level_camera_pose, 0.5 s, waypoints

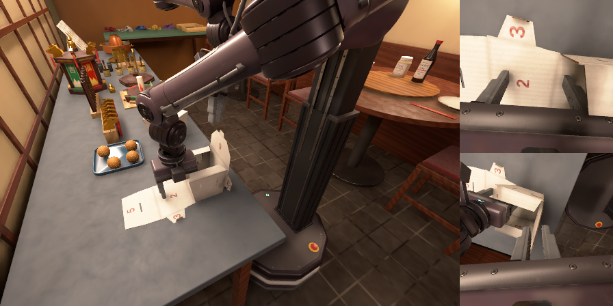R -35 278 516, -11 97 -20, 66 22 72, 16. L -143 464 420, -3 100 6, 89 0 46, 80. Base. Camera 1237, 1 61 79, 100 -2 0
R491569379489597480566522572016 L464616355497600506589500546080 B500500500

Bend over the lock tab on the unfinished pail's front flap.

R497569369488599495588513546016 L464617355497600506588500547080
